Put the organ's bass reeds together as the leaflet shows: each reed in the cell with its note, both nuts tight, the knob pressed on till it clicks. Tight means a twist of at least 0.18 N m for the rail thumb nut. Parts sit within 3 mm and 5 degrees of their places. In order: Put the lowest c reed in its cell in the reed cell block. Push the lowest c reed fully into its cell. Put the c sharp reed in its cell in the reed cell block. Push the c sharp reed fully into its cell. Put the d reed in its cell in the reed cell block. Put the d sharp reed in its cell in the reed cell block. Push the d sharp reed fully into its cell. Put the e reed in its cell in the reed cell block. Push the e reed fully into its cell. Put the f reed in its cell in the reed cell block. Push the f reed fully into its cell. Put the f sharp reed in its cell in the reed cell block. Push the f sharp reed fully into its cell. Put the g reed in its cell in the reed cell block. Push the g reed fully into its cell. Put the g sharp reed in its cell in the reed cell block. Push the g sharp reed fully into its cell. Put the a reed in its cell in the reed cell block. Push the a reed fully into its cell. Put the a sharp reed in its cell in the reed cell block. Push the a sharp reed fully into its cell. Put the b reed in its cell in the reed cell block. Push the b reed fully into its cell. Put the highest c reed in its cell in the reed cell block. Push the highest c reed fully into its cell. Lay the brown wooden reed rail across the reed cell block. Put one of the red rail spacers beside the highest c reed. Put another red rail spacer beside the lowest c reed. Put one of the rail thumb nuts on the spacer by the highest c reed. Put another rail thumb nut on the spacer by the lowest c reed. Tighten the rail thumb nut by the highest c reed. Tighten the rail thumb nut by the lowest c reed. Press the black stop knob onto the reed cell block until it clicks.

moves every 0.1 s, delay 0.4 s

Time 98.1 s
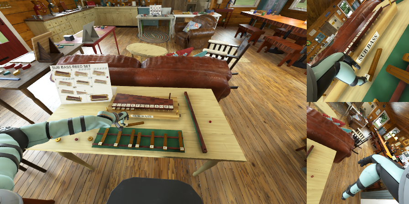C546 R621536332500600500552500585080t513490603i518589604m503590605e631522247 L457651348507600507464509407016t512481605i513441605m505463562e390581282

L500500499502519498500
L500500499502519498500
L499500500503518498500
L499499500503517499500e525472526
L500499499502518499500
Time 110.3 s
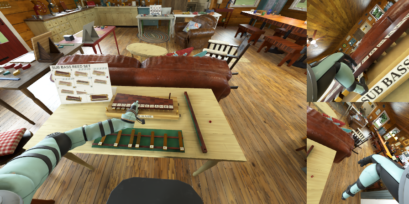C546 R621536332500600500552500585080t513490603i518589604m503590605e631522247 L473646373502587550496550413025t513487591i513435592m505464562e413600288

hold
L499496489
L501493475500500500500i501503500
L509493464499500500500i501505500
L519494458497499500500i501505500e500513488
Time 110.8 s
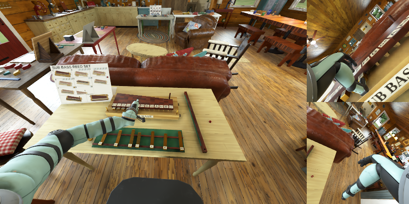C546 R621536332500600500552500585080t513490603i518589604m503590605e631522247 L473646375502587550496550413026t513488591i513435592m505464562e414598290

L529496460496499500500t500499500i500501499e513515493
L537499466495499500500t500496500i500503499m500500499e524519494
L541501469495499500500i500502500m500500501e532520494
L541501470495499500500t501496500m500500501e535519494
L540501469495499500500t501496500m500500501e536518492
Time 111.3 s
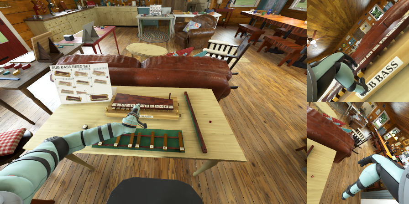C546 R621536332500600500552500585080t513490603i518589604m503590605e631522247 L478644361502588548497548412023t513487590i514439592m505464562e411602284

L540501469495499500500t500499500i500502500e538517490
L539501469495499500500t500497499i501504498m500500498e540514489
L540501469495499500500t500501500i500501500m500500499e541512487
L540501470495499500500t500499500i500499500e542509486
L540501470495499500500m500500501e542507485
